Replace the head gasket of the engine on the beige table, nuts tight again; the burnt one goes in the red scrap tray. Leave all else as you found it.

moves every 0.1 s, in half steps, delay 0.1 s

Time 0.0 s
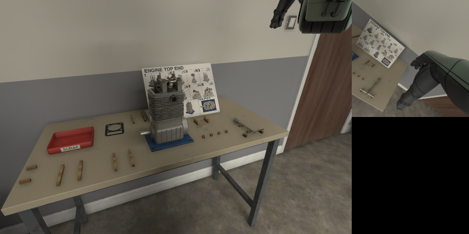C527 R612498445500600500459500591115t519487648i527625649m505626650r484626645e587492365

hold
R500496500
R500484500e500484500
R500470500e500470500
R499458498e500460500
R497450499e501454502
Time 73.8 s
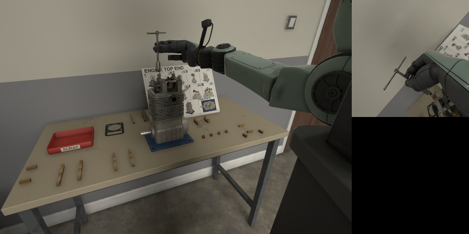C527 R486517429401501513513501599002t519546649i531566650m508567650r486551568e566521309

R506498528486464493500
R508502529483460492500
R510504528483460490500
R510502528484458489500
R508502529483456490500
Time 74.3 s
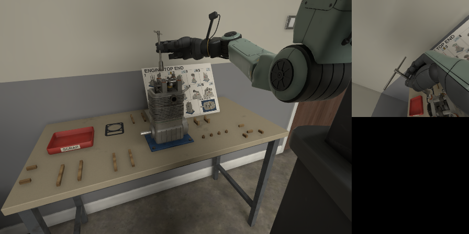C527 R487518435403506476478516596002t519546649i531566650m508567650r486551568e561520330

R508502529483456490500
R508502529485456491500
R508502527485458491500
R508504523486464493500
R506506519490470493500
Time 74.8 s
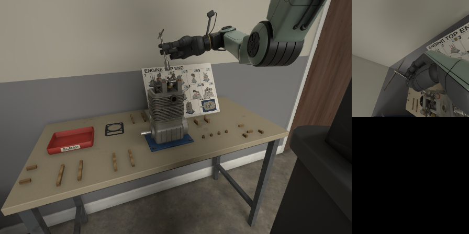C527 R490519441421505439443533576002t519546649i531566650m508567650r486551568e560510363

R504508509496482495500
R501510502498494496500
R499508498
hold
hold
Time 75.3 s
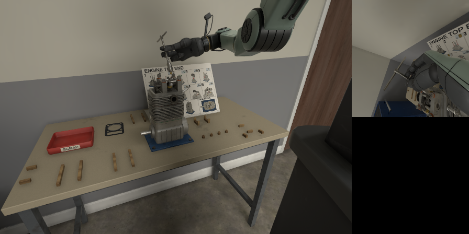C527 R491521442429505430436537567002t519546649i531566650m508567650r486551568e559503375

hold
hold
hold
hold
R502504499497498499500
R503508501
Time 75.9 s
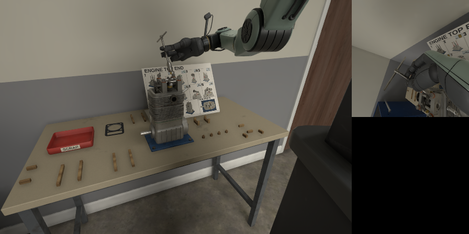C527 R491521442429505430436537568002t519546649i531566650m508567650r486551568e559503375

R503510503497498499500
R503510501t502515495m499491495
R504504498
R507500495
R508500492
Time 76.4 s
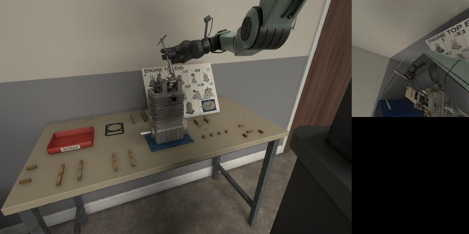C527 R492523442430504429436539566002t519546649i531566650m508567650r486551568e559502377

R508500492500498500500
R504500494497488503500
R500502496493476505500
R497502499493480505500
hold
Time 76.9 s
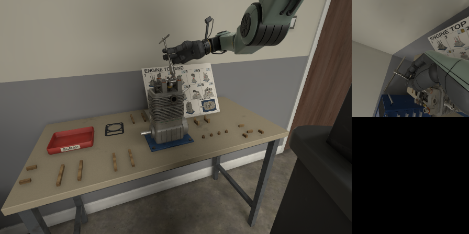C527 R494523440437501423429539559002t519546649i531566650m508567650r486551568e559498382

R504498498504504498500
R509496496507516497500m500498499
R510496493509524496500
R507496495508520499500
hold
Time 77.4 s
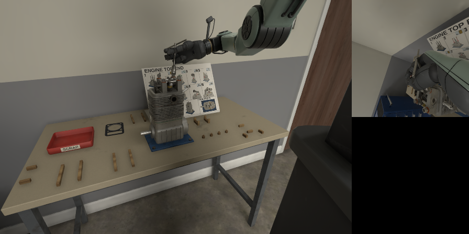C527 R495523440433503426432538563000t520552647i530563649m507562647r486551567e560503376

hold
R499502503500500500500
R500500500t501503499i500498500m501500501r500501498
R499490498t500498501i500501501m501502502r500501499
R497482499t500503499i500498499m501500500r500500501
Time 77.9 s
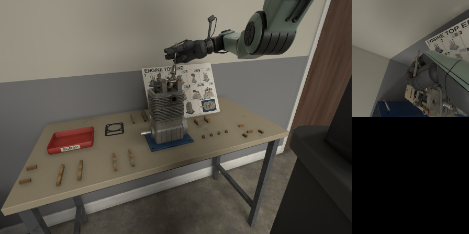C527 R495523440428505430436536568000t520552647i530563649m508562648r486552567e560505373

R490486507497498499500t500503499i500498499
R480498515495496498500
R482504514495496498500m499499500
Rt500504499i499497500
Rt500505498i499496499m499498499
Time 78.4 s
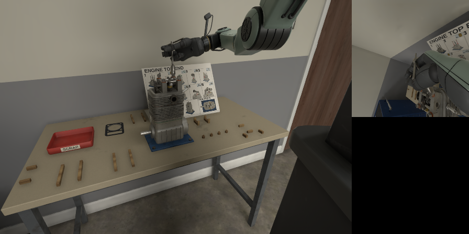C527 R492521442430504429435539565000t520551647i531563649m508563648r486552568e559502377

R501498497502502499500t501507498m500497499
Rt501509497i499495498m500496499
R500500500t501510496m500496498r500500499
Rt501511496i498494498m500496498
Rm500496498
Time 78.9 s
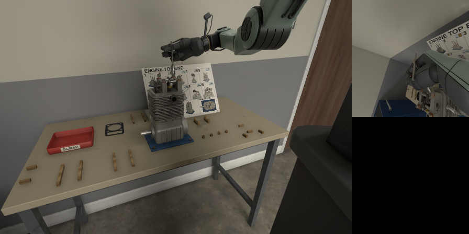C527 R492521442430504429436539566000t520552647i531563649m508562649r486552568e559502377

hold
hold
hold
hold
hold
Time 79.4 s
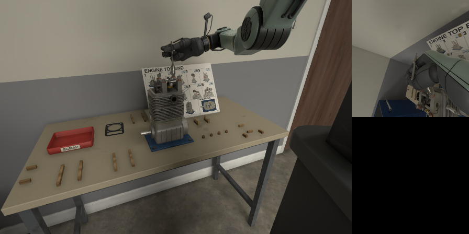C527 R492521442430504429436539566000t520552647i530563650m508562648r486552567e559502377

hold
hold
R500496500
R500492500t501504499i500497499m500499500r500501498
R500488500t500498500i501500500m500501501r500501500
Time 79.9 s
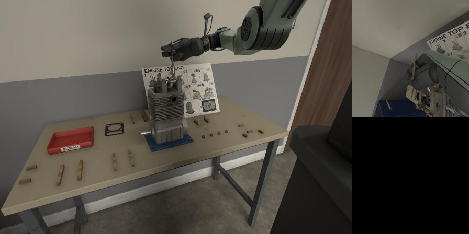C527 R492521442430504429436539566000t520552647i530563650m508562648r486552567e559502377

R500482500r500499502
R502476499r500498505
R504472498t499501500
R512474501504504498500t500505499i499497499m500498499r500499503
R524478505507510497500t501507498i499496498r500500499
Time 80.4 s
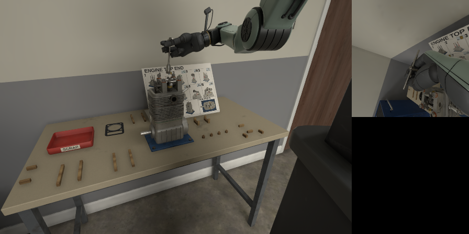C527 R492515442430505429436539566000t520550647i531563650m508563649r486551570e559503376

R542486506510516498500t501508497i498495498m500497498
R554494505514520496500t501509497m499496498r500501497
R561498504515522494500t501510497i498495498
R561500506516524493500t501511496i499494498m499495498
R560500507517524495500
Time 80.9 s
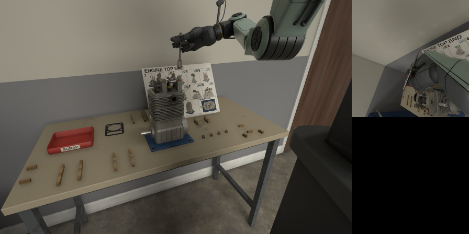C527 R504513445420515443450534579000t519552647i530563649m508562649r486551568e564508367

R560500507517522495500
R560500507517522495500r500501499
R559500505517524495500
R561498504516524493500
R559498505515524494500
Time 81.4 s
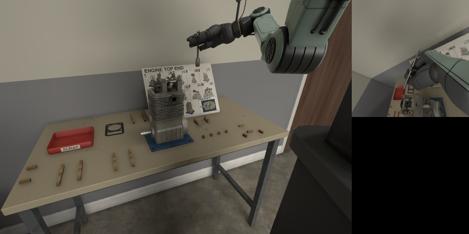C527 R520513448410528467472521594000t519553647i531562650m507562649r486552567e569514355

R557498506515524495500
R559500505517524495500
R560498507516524493500
R557498506516522493500
R557498506516522493500
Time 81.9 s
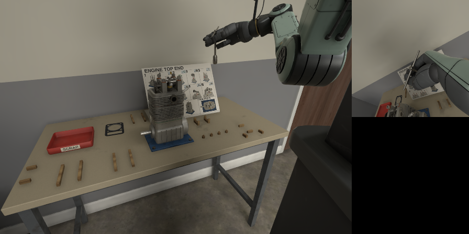C527 R537513451407537494496507600000t519553647i531562650m507562649r486552567e570517344

R554498505517524495500
R545500502514520496500
R531500502509514496500
R516500502t501508497m500496498
Rt501504499i499497499m500499499
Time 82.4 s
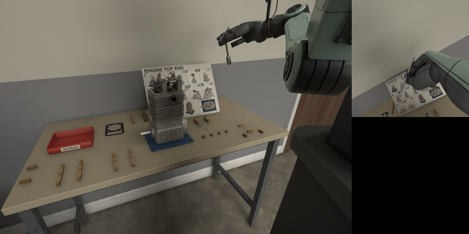C527 R550513452410541515514494599000t519553647i531562650m507562649r486552567e570519336

Rt501502499i499498499
Rr500499501
hold
hold
hold
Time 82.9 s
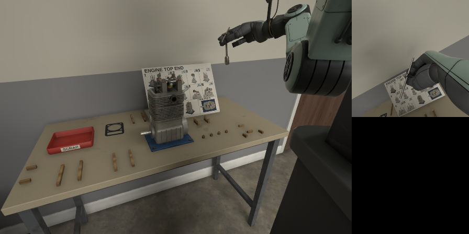C527 R551513453411541517516493599000t520551647i530563649m507562649r487551568e570519336

hold
hold
hold
R504502505496500502500
R510508509491498504500
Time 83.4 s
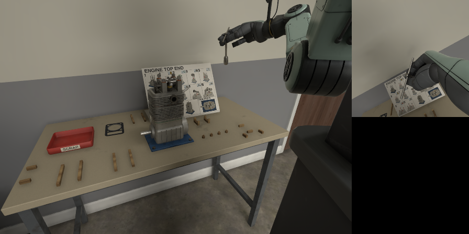C527 R551513453411541517516493599000t520551647i530563649m507562649r486551568e570519336

R517512514488498507500
R521516517484496509500
R523516518481496511500
R523516518481496511500
R522516516482496508500
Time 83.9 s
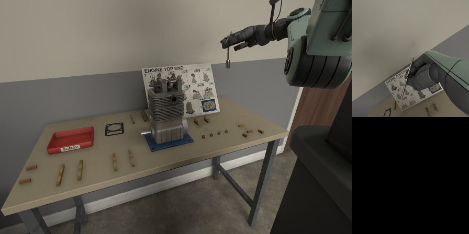C527 R556517456407536509513507599000t520551647i530563649m507562649r486551568e574517343

R522516516482496508500
R523516518481496511500
R521516517482496510500
R516512512485498506500
R513508510489498505500
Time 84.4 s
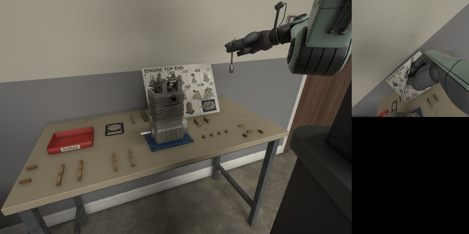C527 R562521461404527499507526596000t519551647i530563649m507562649r486551568e580513354

hold
hold
hold
R500500500
R502504499
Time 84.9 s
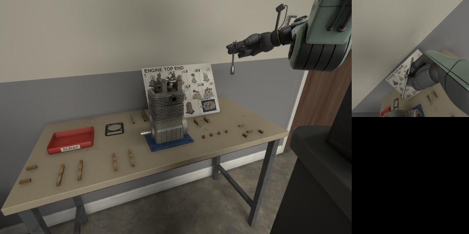C527 R563522462403524497505531595000t519551647i530563649m507562649r486551568e581512356

R502514499e500516500
R500524500e500530500
R498532501e500538500
R500540500e500540500
R500550500e499542498
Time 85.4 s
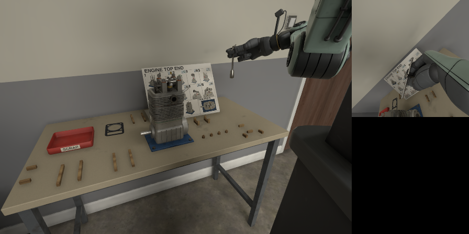C527 R563526462403525497505531595000t519551647i530563649m507562649r486551568e581517356

R500552500e499542498
R500544500e499542498
R500542500e500542500
R500542500e500542500
R500542500e499542498
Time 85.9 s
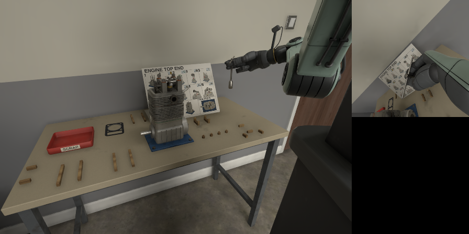C527 R563541462403525497505531595000t519551647i530563649m507562649r486551568e581529356

R500538500e500542500
R500538500e500542500
R500540500e500542500
R499542498e499542498
R499540498e499542498
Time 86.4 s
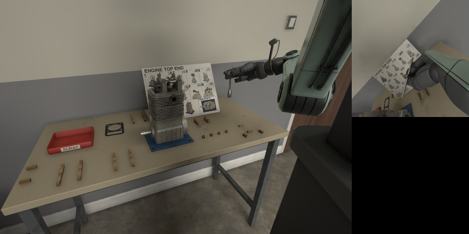C527 R563551462403525497505531595000t519551647i530563649m507562649r486551568e581541356

R500538500e500540500
R500542500e500540500
R500540500e500540500
R500538500e500540500
R500538500e500540500
